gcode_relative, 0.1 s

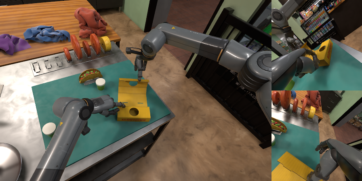R 691 -76 114, -24 8 -97, 92 -28 -26, 79, tips 17 -1 123, 28 94 125, 6 94 125, -17 94 121. L 547 100 37, 9 -29 -95, -30 91 -30, 0, tips 35 -77 95, 30 -110 120, 6 -40 65, -13 -37 60. Base. Camera 218 181 636, 55 -30 -78, -33 -94 13

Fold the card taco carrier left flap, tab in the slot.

T1 G91 G1 X-10.6 Y3.5 Z-5.7 A0.1 B0.3 C0.0 S77.9
